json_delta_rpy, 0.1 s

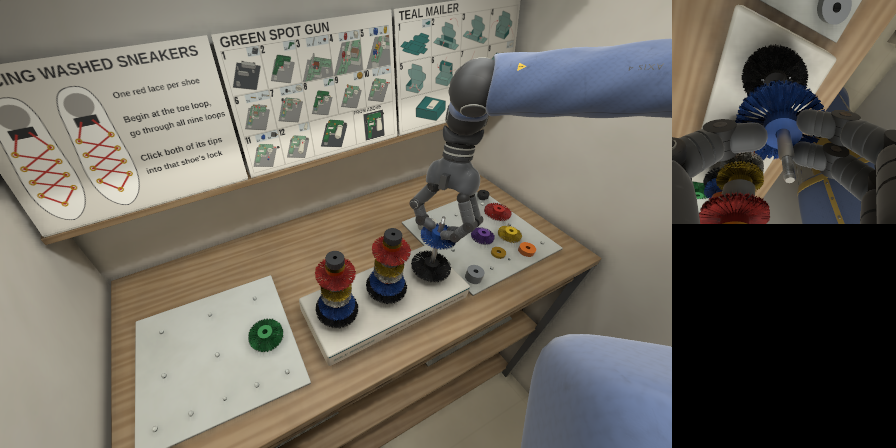R 640 -2 998, -25 3 -97, -53 -84 11, 22, tips 0 -25 158, 15 20 160, -15 18 160. Base. Camera 65 141 1542, 72 13 -68, 15 -99 -2

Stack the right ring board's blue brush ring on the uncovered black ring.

{"arm": {"position": {"x": -0.1, "y": 0.1, "z": -12.7}, "rotation": {"roll": 0.8, "pitch": 3.7, "yaw": 0.0}, "grip": 0.04}}
